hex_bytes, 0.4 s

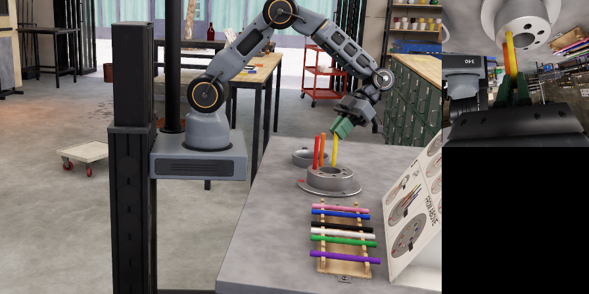R 336 332 1334, -62 71 -35, 49 0 -87, 11. Base. Camera 1330, 1 28 96, 100 -3 0

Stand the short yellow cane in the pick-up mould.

852800851800800800FFF800800800
